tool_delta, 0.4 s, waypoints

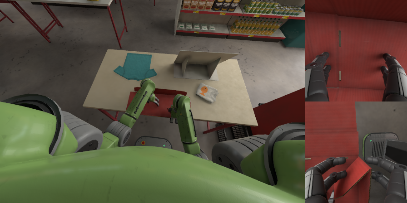R 157 753 230, 0 100 0, -11 0 -99, 42, tips 18 -29 131, 18 29 130, -18 29 131, -18 -30 131. L -29 766 346, 0 100 1, 100 0 -5, 126, tips 18 74 147, 18 -74 146, -18 -74 146, -18 74 146. Base. Camera 781, 0 91 42, 100 0 0

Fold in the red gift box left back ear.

R495500501500500500501t500500500i500499500m500499500r500500499 L497498511500499500491t500497501i500503502m500508502r500495502 B500500500
